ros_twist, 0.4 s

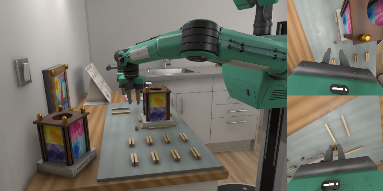R 664 -325 941, 0 0 -100, -26 -97 0, 16. L 625 -46 961, -6 -16 -99, -93 36 0, 28. Base. Camera 688 881 1225, -11 -96 -25, -99 12 -3

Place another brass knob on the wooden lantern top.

right_twist: {linear: {x: -0.116, y: 0.167, z: 0.116}, angular: {x: -0.01, y: -0.01, z: 0.00}}
right_gripper: {position: 0.000}
left_twist: {linear: {x: 0.004, y: 0.002, z: -0.178}, angular: {x: -0.13, y: 0.06, z: -0.30}}
left_gripper: {position: 0.028}
cmd_vel: {linear: {x: 0.000, y: 0.000}, angular: {z: 0.000}}
